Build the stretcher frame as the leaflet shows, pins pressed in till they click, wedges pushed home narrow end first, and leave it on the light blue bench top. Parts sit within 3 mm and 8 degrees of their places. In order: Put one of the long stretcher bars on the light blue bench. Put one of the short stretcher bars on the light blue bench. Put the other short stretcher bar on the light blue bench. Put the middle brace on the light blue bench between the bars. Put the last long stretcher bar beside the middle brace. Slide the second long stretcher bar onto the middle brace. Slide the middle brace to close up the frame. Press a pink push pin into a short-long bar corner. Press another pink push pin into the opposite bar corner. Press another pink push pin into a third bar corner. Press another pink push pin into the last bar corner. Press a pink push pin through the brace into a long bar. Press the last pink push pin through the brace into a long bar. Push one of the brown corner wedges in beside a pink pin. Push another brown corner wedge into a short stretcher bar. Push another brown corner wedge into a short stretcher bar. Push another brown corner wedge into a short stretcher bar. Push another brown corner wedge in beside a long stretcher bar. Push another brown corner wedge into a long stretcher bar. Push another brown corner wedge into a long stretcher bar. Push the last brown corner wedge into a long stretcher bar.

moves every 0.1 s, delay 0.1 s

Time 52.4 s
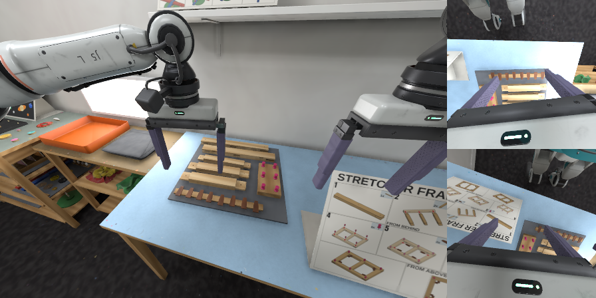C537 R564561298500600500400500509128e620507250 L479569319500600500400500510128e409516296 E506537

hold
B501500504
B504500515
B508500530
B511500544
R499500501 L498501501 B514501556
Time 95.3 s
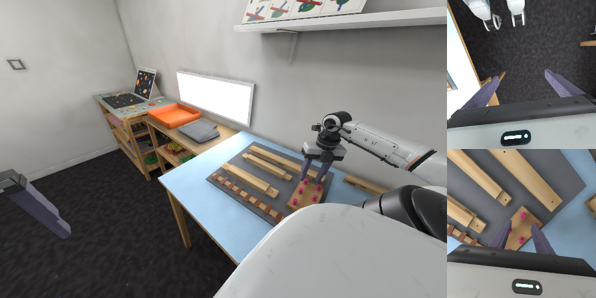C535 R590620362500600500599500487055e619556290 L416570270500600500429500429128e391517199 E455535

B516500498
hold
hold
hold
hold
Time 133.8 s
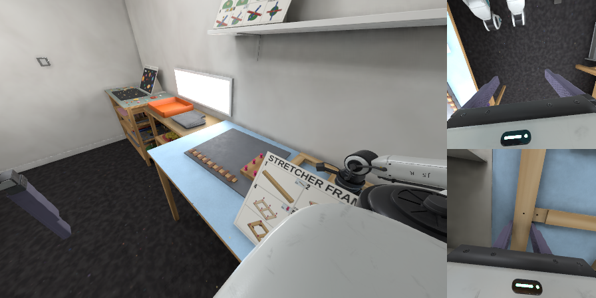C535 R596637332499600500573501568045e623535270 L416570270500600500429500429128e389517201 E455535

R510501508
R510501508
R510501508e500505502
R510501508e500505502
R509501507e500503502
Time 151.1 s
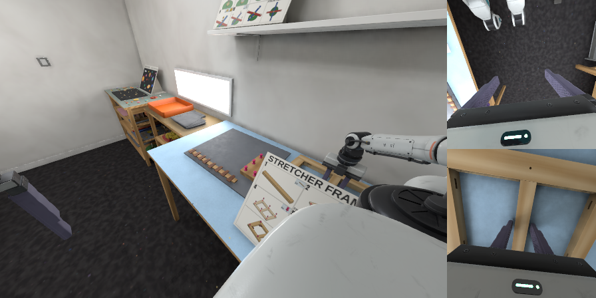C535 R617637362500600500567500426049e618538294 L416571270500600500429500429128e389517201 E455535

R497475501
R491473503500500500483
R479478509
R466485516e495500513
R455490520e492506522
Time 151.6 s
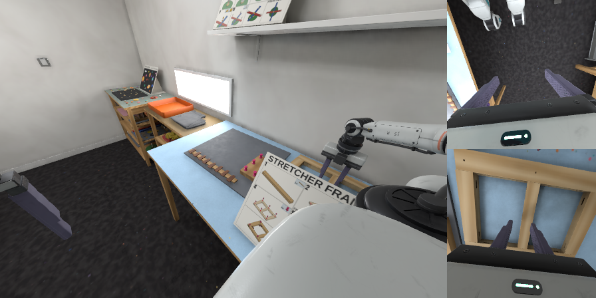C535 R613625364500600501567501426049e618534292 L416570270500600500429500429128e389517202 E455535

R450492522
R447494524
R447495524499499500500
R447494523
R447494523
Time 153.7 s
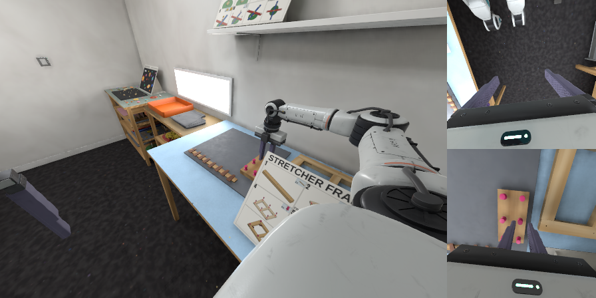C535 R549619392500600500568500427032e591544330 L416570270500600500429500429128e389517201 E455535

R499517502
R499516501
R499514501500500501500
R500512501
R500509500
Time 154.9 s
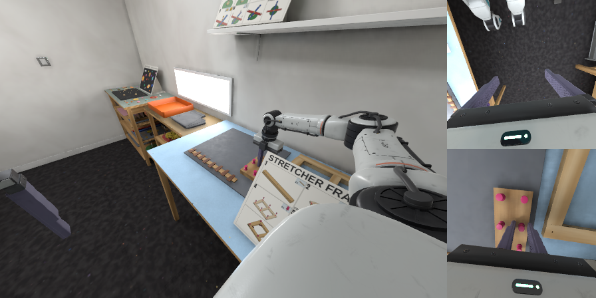C535 R548630393500600500568500427032e588546331 L416570270500600500429500429128e389517201 E455535

hold
hold
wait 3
R500498500
R500496500
R500490500
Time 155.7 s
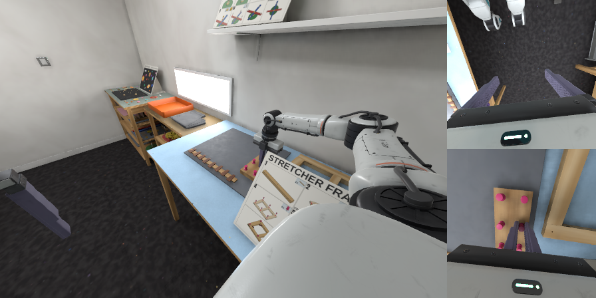C535 R548630393500600500568500427016e588546331 L416570270500600500429500429128e389517201 E455535

R500483500
R502477497
R505476492
R513483482
R520491472
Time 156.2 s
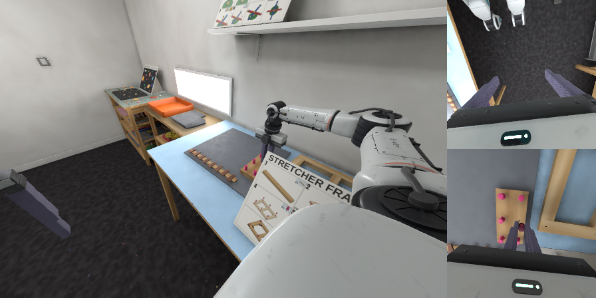C535 R550620390500600500568501427016e592544329 L416570270500600500429500429128e389517201 E455535

R525499466499501500500
R526505465e528491472
R519508474e519495479
R511507485e511498487
R505505493
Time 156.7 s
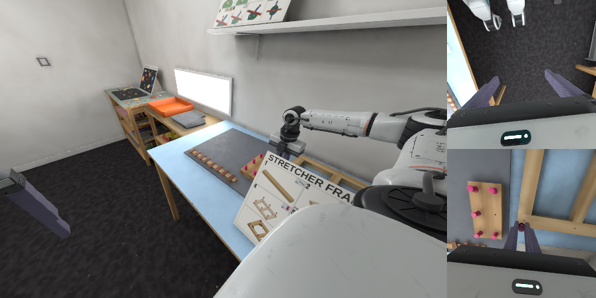C535 R561620375500600500568500426016e605538316 L416569270500600500429500429128e389517202 E455535

R501503498
hold
R500501500
hold
hold
hold
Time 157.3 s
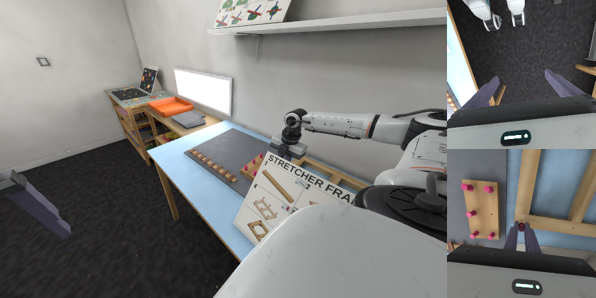C535 R563622374500600499568500426016e606539315 L416570270500600500429500429128e389517201 E455535

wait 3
R500503500
R500506501
R501510501
R501512500
R500511500
R500509500
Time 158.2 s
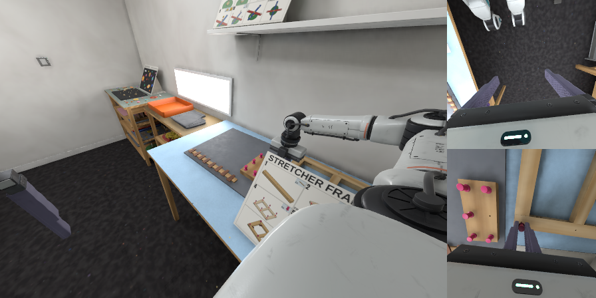C535 R563626374500600499568500426016e606539316 L416570270500600500429500429128e389517201 E455535

R500510500
R500510500
R500512500
R500512500
R500511500
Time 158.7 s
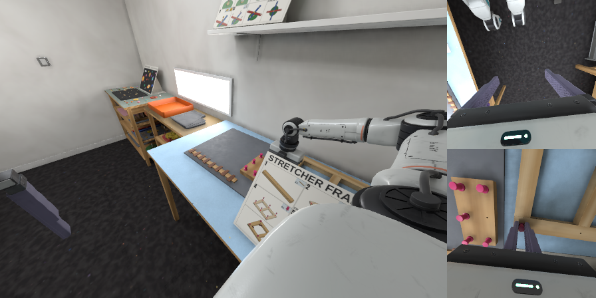C535 R563631374500600500568500426016e605539317 L416570270500600500429500429128e389517202 E455535

R500511500
hold
R500507500
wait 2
R500505500
R500503500
R500501500
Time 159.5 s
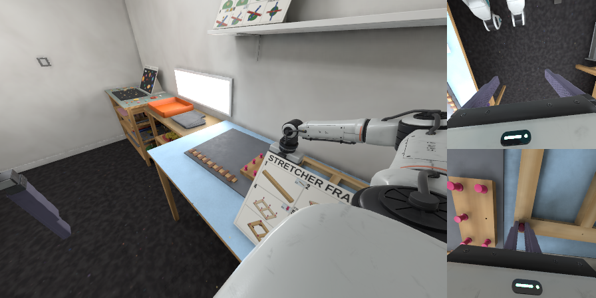C535 R563632374500600500567500426016e604539317 L416570270500600500429500429128e389517202 E455535

R500500500500500500510
R500499500
hold
hold
hold
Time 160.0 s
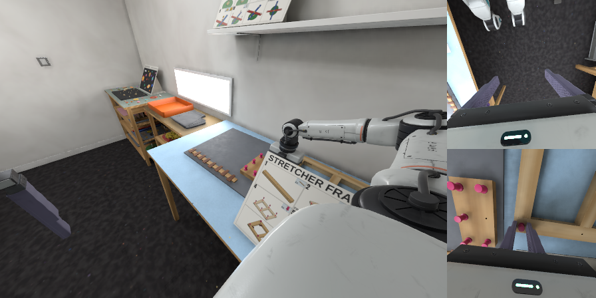C535 R563632374500600500567500426026e605539317 L416570270500600500429500429128e389517201 E455535

hold
R500499500
R500496500
R500487500
R499479501
R499474505501500499500
R497474512501500498506
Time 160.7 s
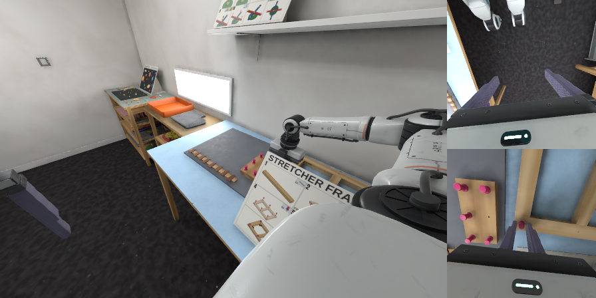C535 R563628374500600500568500426026e605538316 L416570270500600500429500429128e389517201 E455535

R493480527502500497500
R490487543504500496500
R488493554505500494500
R487495559506499493500
R487497557507499493500
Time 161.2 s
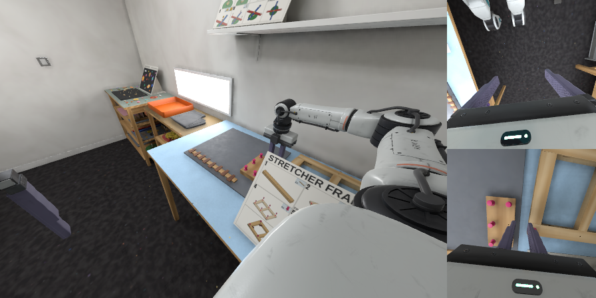C535 R559617392506600505567500426032e596542326 L416570270500600500429500429128e389517201 E455535

R488499552507500494500
R492502537505500496500e467502519
R496505522504500497500e480499511
R499503511e492501504
R500502504
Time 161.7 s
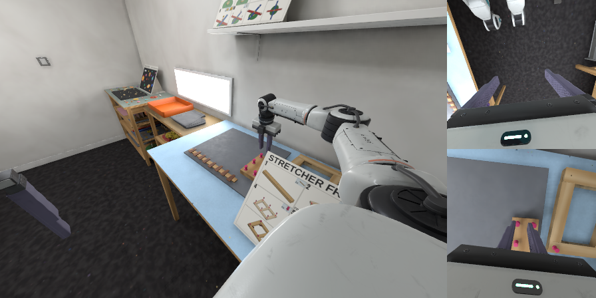C535 R553617414515598513568500426032e576545338 L416570270500600500429500429128e389517201 E455535

hold
hold
hold
R500502500
R499504501
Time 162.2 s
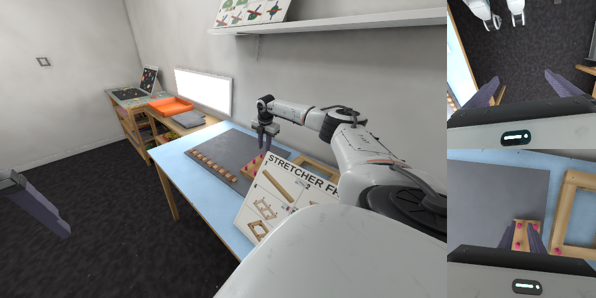C535 R553617415515598515568500427032e576546338 L416570270500600500429500429128e389517201 E455535

R498509503
R497514504
R498517503
R499517502500499500500
R500515501
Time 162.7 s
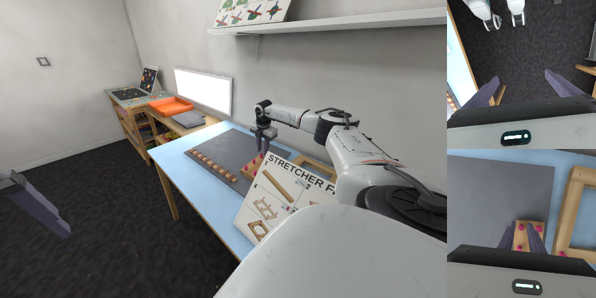C535 R552624417515598514568500427032e573548339 L416570270500600500429500429128e389517201 E455535

R500512500
R500509500
R500507500
hold
hold
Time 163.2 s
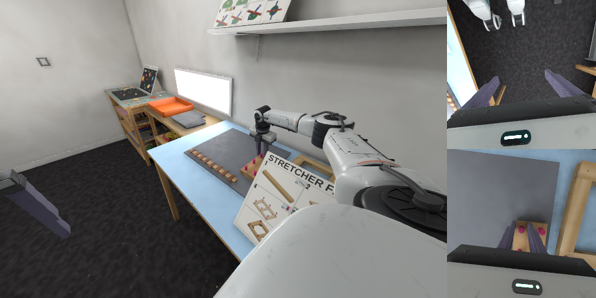C535 R552629417515598514568500427032e572550339 L416570270500600500429500429128e389517201 E455535

R500500500500500500468
R500500500
hold
hold
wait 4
R500498500
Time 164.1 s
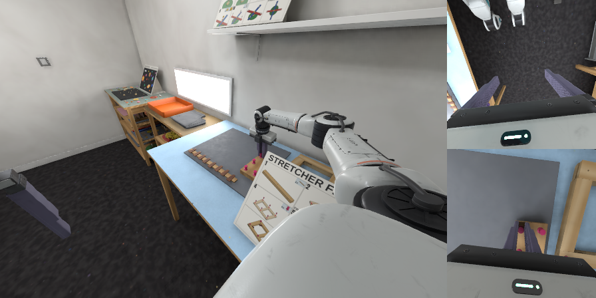C535 R552630417515598514568500427016e572550339 L416570270500600500429500429128e389517201 E455535

R500496500
R500488500
R500480500
R501473500
R503470498500501500500
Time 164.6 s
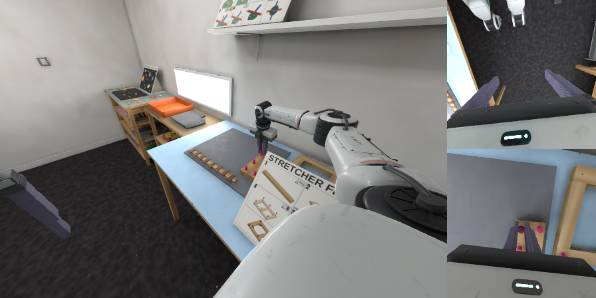C535 R552623417515598515568500427017e573548339 L416570270500600500429500429128e389517201 E455535

R511474494500503500500
R521481488499505500500
R534490481499509501500
R543498475499511501500
R549502472499512501500
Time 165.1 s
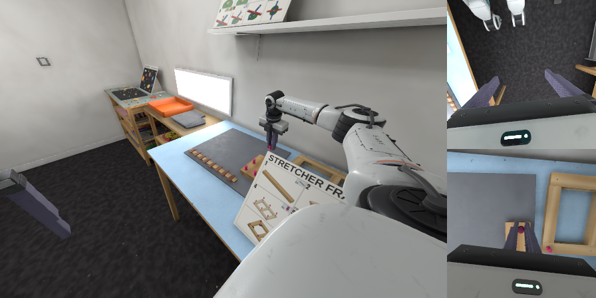C535 R564613410516598513560501420017e583544335 L416570270500600500429500429128e389517201 E455535

R551503471499513501500
R551503471499513501500
R550503470499513501500
R550503471499513501500
R551503471499513501500e523494473
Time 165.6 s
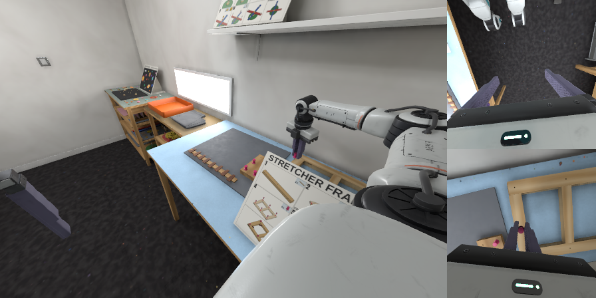C535 R591614395517598508539501408017e602540320 L416570270500600500429500429128e389517201 E455535

R551503471499513500500e520496473
R550503471499513500500e517495474
R551503471499513500500e515495474
R551503471500513499500e513494476
R551502472500513499500e511496477
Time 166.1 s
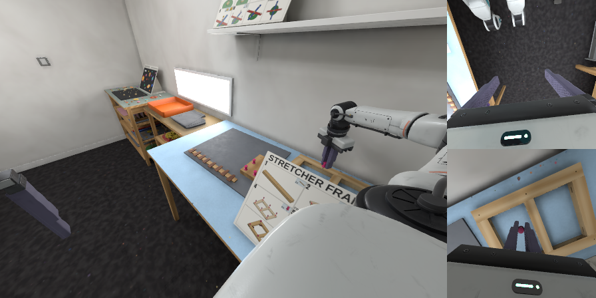C535 R619616379517598503515500401016e613536305 L416570270500600500429500429128e389517201 E455535

R551502471499513499500e509498478
R550503471500513500500e508499482
R551503471500513499500e506498484
R551502471500513499500e505502486
R550503472500513498500
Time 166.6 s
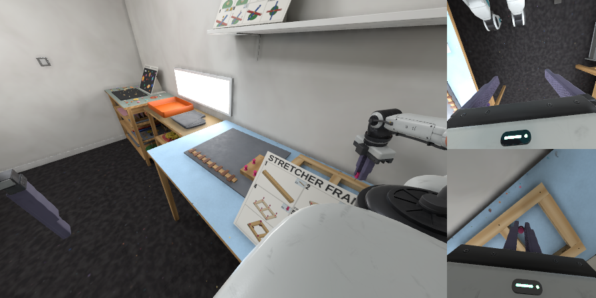C535 R647618363519598498490500400017e618535294 L416570270500600500429500429128e389517201 E455535

R548504473500512498500
R543504476500511498500
R532506482500508499500
R519507489500505499500
R509505496
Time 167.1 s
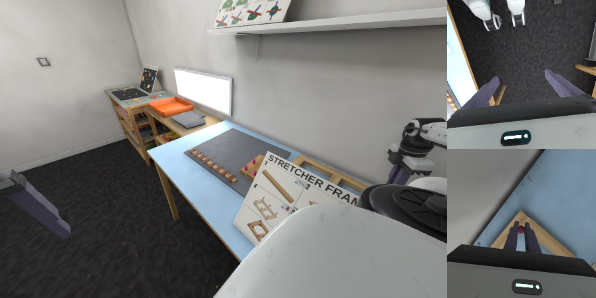C535 R669620351519598494471500404016e619537291 L416570270500600500429500429128e389517201 E455535

R503502499
hold
hold
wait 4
R502503500
R504505500
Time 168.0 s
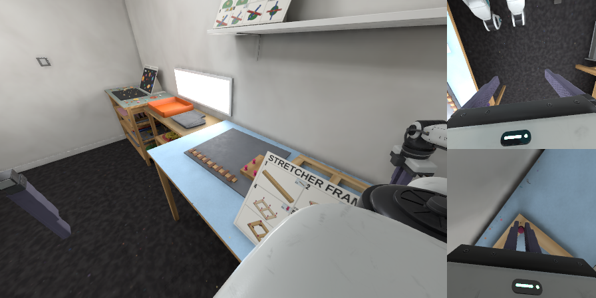C535 R671621350520598494470500405016e619538292 L416570270500600500429500429128e389517201 E455535

R506508500
R507509500
R505509500
R502507500
R500506500
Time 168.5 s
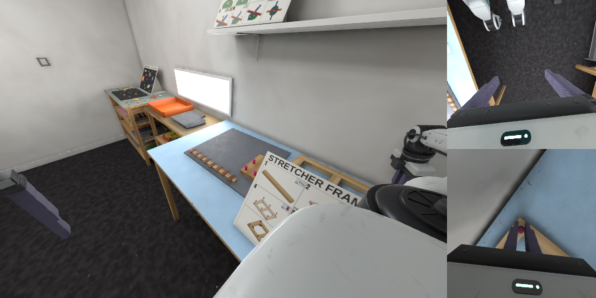C535 R674626350520598494470500405016e618541295 L416570270500600500429500429128e389517201 E455535

R500506500
R500505500
R501502499
hold
R501501498
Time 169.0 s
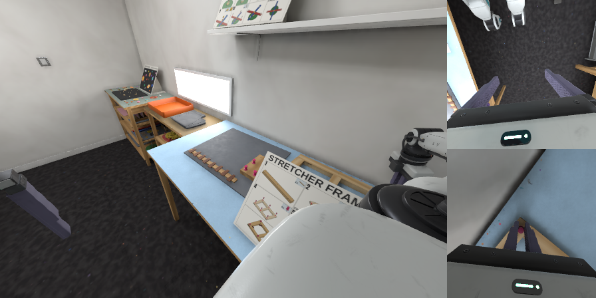C535 R674628350520598494470501404016e617543295 L416570270500600500429500429128e389517201 E455535

R501504498
R501508498
R501511498
R501512499
R501510499
